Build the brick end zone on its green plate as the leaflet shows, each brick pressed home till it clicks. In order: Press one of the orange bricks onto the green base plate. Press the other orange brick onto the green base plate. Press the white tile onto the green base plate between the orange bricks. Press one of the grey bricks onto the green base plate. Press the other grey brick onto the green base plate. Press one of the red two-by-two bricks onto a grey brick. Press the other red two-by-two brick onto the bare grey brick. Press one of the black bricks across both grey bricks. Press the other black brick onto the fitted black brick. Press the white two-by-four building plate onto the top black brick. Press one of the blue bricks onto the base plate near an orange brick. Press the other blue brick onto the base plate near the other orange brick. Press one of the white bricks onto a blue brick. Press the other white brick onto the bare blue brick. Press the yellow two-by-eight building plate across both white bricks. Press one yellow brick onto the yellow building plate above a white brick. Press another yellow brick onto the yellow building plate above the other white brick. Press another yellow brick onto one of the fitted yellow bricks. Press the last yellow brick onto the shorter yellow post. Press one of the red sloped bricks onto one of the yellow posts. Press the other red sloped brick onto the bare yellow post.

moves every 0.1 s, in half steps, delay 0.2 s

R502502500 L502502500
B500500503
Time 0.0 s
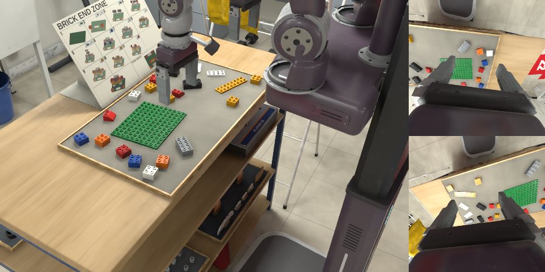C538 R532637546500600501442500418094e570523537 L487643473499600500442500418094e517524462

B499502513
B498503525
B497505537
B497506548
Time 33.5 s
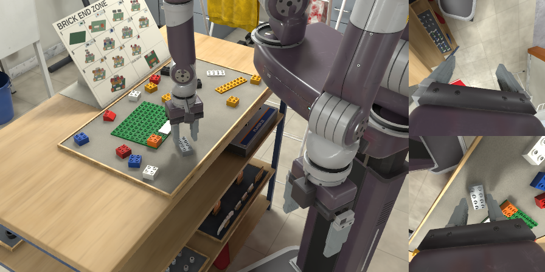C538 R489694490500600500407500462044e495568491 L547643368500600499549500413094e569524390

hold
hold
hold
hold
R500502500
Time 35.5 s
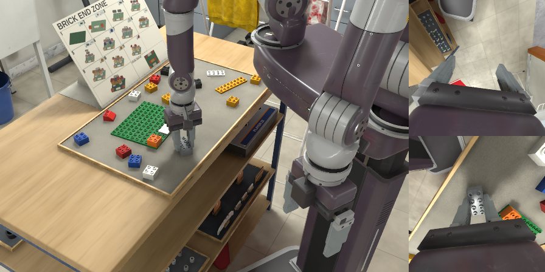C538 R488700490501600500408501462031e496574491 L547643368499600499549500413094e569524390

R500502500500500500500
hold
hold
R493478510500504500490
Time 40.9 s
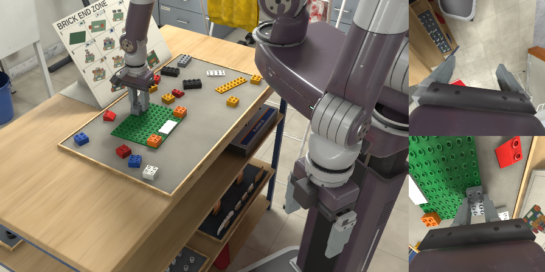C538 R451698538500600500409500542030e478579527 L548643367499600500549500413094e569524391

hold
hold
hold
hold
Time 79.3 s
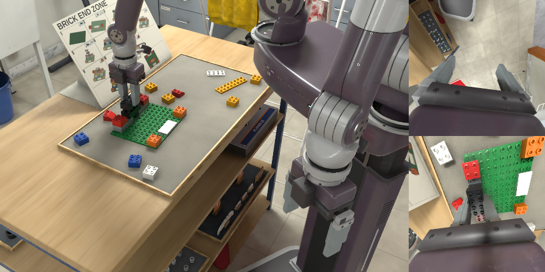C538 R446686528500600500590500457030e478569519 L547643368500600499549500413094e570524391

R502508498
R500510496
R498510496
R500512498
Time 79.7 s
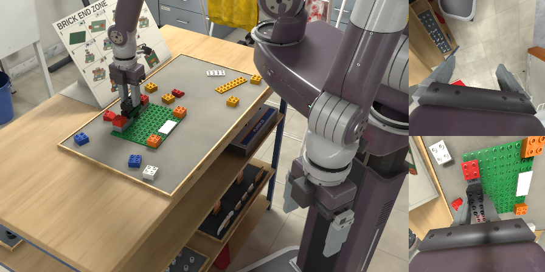C538 R446687527500600500590499457030e477569518 L547643368500600499549500413094e570524391

R500516498500500502500
R502524498
R502532500500500500500
hold
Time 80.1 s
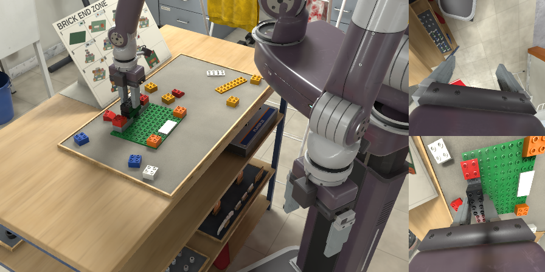C538 R446688527500600500590500457030e477570518 L548642368499600499549500413094e570524391

hold
R502514500
R502504500
R502502500
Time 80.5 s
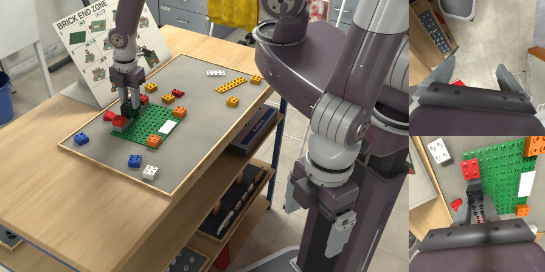C538 R446688527500600500590500457030e477571518 L548643368499600500549500413094e570524391

hold
hold
R500502500500500500516
hold
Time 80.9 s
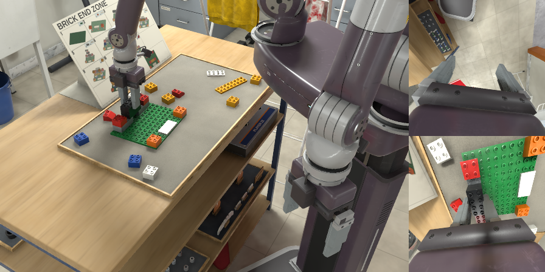C538 R446688527500600500590500457030e477570518 L547643368500600499549500413094e570524391

hold
hold
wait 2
R508474505
R517450515500504500497
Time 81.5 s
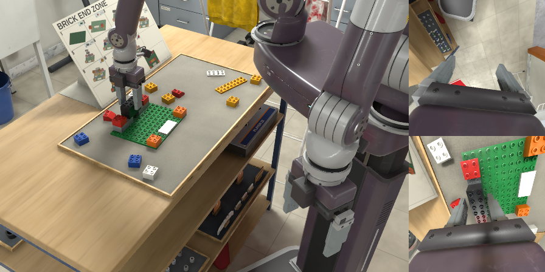C538 R446688527500600500590500457046e477571518 L547642368500600499549500413094e570524391

R545458543500516500500
R573480573500526500500
R586496588500532498500
R588504588500538498500
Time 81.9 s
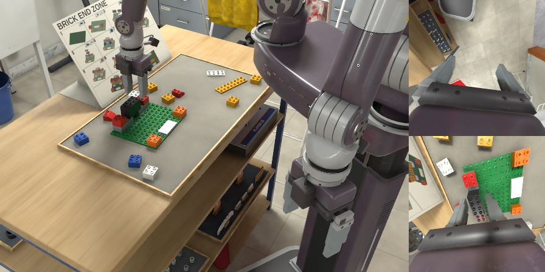C538 R453681534499600500587501450043e481563521 L547643367500600500549500413094e570524391

R588508588500542498500
R590512589500544498500
R590514589502546498500
R590516587502548498500
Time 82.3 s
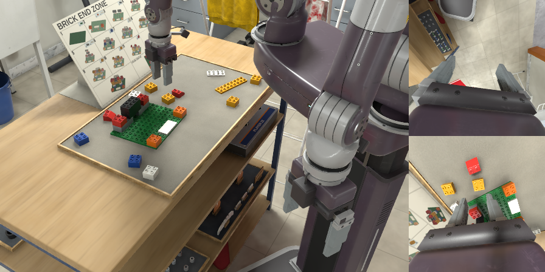C538 R472681553500600500569500427043e491560537 L547642368500600500549500413094e570524391

R588518586502548500500
R588522586502546500500
R588526586500542498500
R586526586500538498500
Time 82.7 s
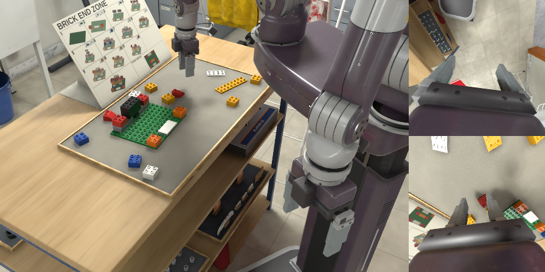C538 R491685573499600500539500408043e504563552 L547642368499600500549500413094e570524391

R579528578502532498500
R567528569502526498500
R551530550502518498500
R534528532502510498500
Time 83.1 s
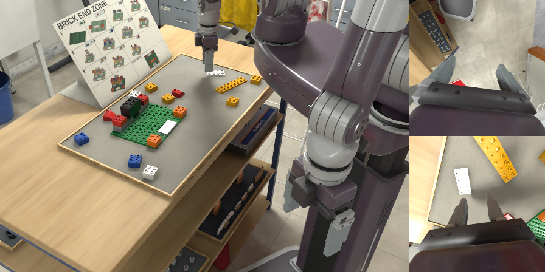C538 R508690590499600499513499401043e518569564 L547642368499600500549500413094e570524391

R519518515
hold
hold
R500502500
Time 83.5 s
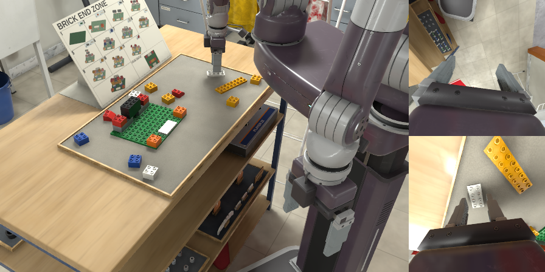C538 R514695597500600500507500400043e524576569 L547642368499600499549500413094e570524391

R500504500
R500512500
R500520500
R500524500
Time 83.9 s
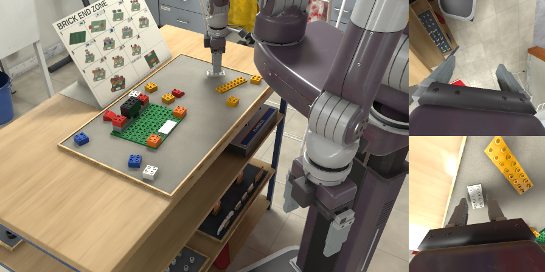C538 R514696597500600500507500400043e524577569 L547642368499600499549500413094e570524391

R502524500500500500497
R502518500
R500510498502500500497
hold
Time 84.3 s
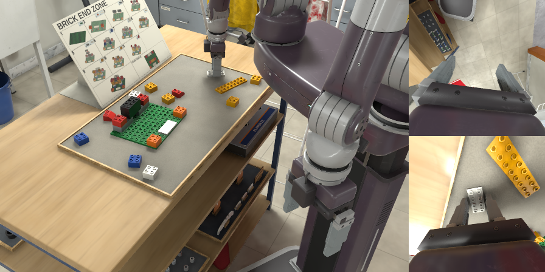C538 R514700597500600500507500400040e523580569 L547642368499600499549500413094e570524391

R500502498500500500497
hold
R500502500500500500497
hold
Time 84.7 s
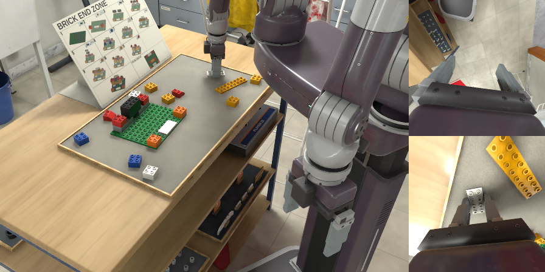C538 R514701597500600500507500400034e523581569 L547642368499600499549500413094e570524391

R500500500500500500497
hold
hold
R493478491500498500490
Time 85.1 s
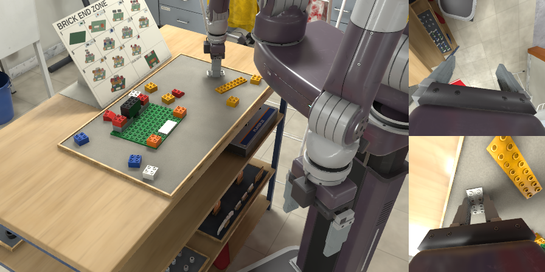C538 R514701597500600500507500400031e523581570 L547642368499600499549500413094e570524391

R481456479500494500490
R459454455500486500490
R437460433500478500500
R425466423500470500500
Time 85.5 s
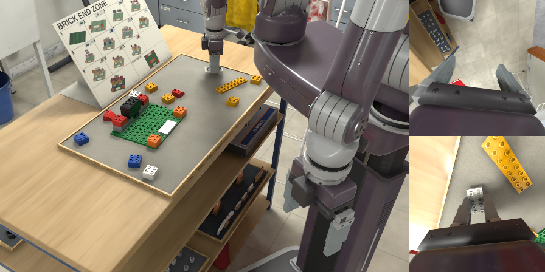C538 R511695594500600500510500401031e522576568 L547642368499600499549500413094e570524391

R421472420498466502500
R421476420498464502500
R421478420498462502500
R421480420498458500500
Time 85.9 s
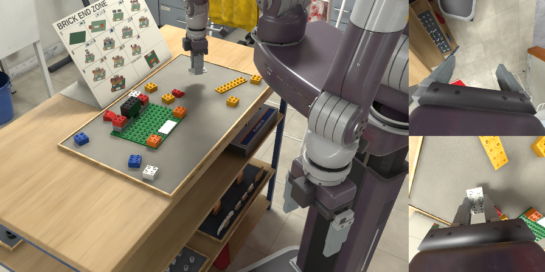C538 R495687577500600501533501405031e510567558 L547642368500600499549500413094e570524391

R421480420498456500500
R422484418498456502500
R422486418498458502500
R420488418498460502500
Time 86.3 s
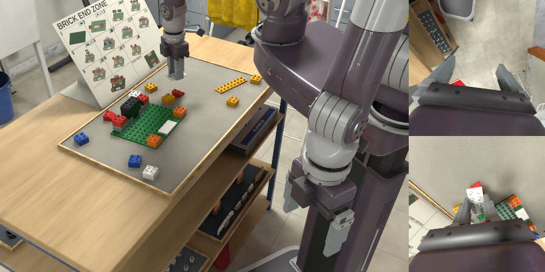C538 R475682557500600501564501423031e494561541 L547642368500600499549500413094e570524391

R420488418498460502500
R420492418498464500500
R421498420498468500500
R435504433498474502500
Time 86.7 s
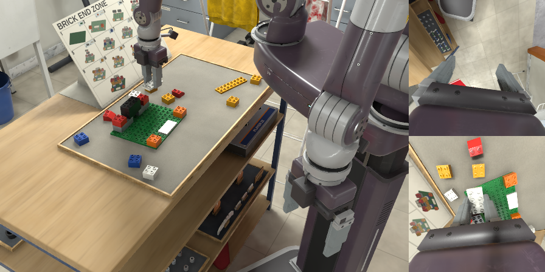C538 R460680542500600501582500442031e487560530 L547642368500600499549500413094e570524391

R452510448500482502500
R472516470500490502500
R487518487
R496512496
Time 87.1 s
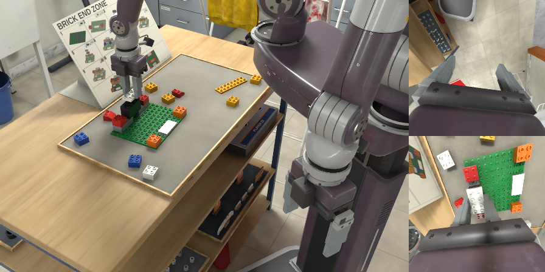C538 R447681528500600501590500456031e480563519 L547643368500600499549500413094e570524391

hold
hold
hold
R500504498
R500508496
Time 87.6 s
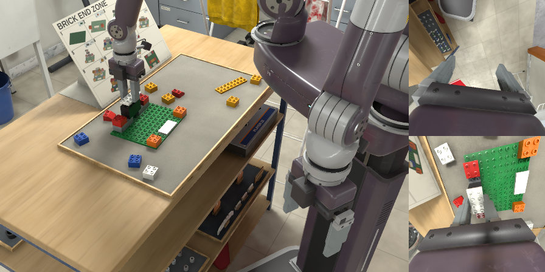C538 R446683528500600500590500457031e479566518 L547643368500600499549500413094e570524391

R500510496
R500512496
R500514498
R500518498
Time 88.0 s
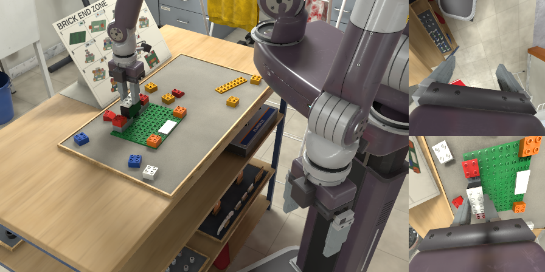C538 R446684527500600500590500457031e478567518 L547643368500600499549500413094e570524391

R502526498
R502532500
R502528500
hold
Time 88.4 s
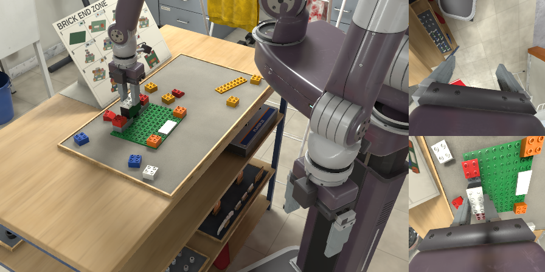C538 R446685527499600501590501457031e478568518 L548643368499600499549500413094e570524391

R502516498
R502506498
R502504498
hold
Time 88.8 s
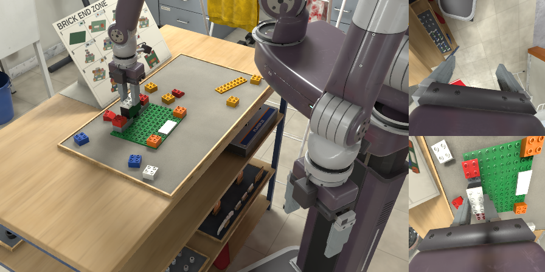C538 R446685527499600501590501457031e478568518 L547643368499600499549500413094e570524391

hold
R502500500500500500500
hold
hold
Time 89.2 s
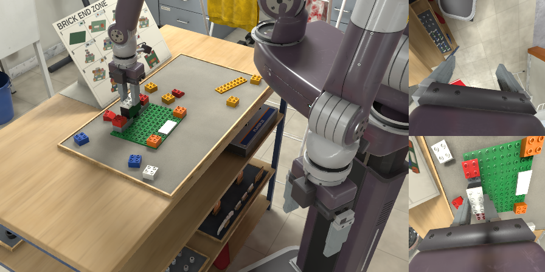C538 R446685527499600501590501457031e478568517 L547642368499600499549500413094e570524391

hold
R500500500500500500515
hold
hold
hold
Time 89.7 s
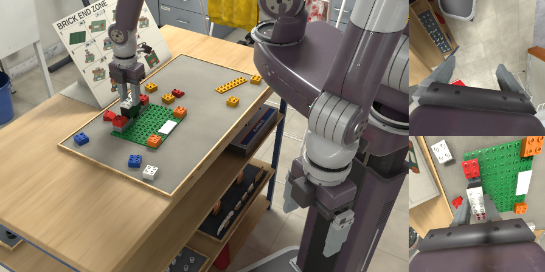C538 R446685527499600501590501457046e478568517 L547642368500600499549500413094e570524391

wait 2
R496480496498500500500
R487462487498504500500
R462472465500512498500
R440494446500518498500
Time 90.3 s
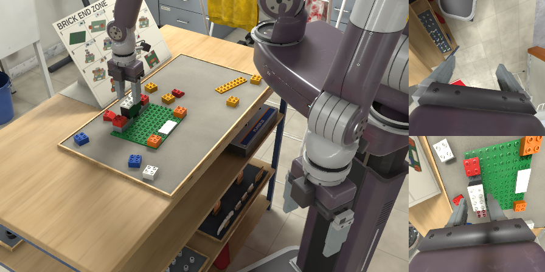C538 R445682526499600500590501457046e479566517 L547642368500600499549500413094e570524391

R426510439500522500500
R424520437500526500500
R428530437498528502500
R430536439498526502500
